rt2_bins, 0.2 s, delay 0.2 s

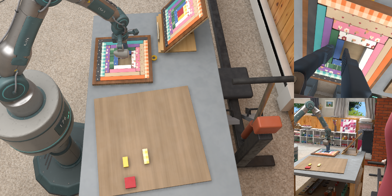R 383 388 43, 0 5 -100, 20 -98 -5, 25. Base. Camera 693 -458 1163, -12 47 -88, 98 18 -4

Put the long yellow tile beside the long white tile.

0 140 96 140 127 127 103 175 128 128 128
